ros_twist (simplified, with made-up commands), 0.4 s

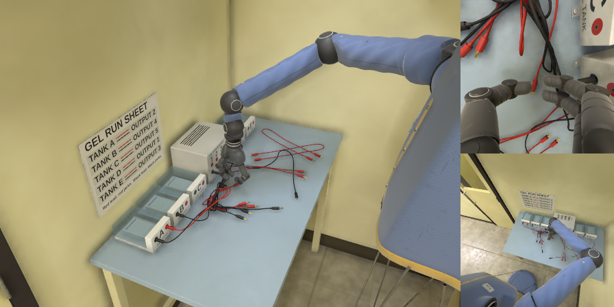R 782 -242 43, 5 -3 -100, 98 -18 5, 17, tips 0 -21 158, 15 19 160, -15 19 160. Base. Camera 135 843 1016, 43 -71 -55, -86 -51 -2

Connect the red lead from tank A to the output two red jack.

twist: {linear: {x: 0.000, y: 0.001, z: -0.007}, angular: {x: 0.00, y: 0.00, z: 0.00}}
gripper: {position: 0.017}
thumb: {thumb_x: 0.000, thumb_y: 0.000, thumb_z: 0.000}
index: {index_x: 0.000, index_y: 0.000, index_z: 0.000}
middle: {middle_x: 0.000, middle_y: 0.000, middle_z: 0.000}
cmd_vel: {linear: {x: 0.000, y: 0.000}, angular: {z: 0.000}}
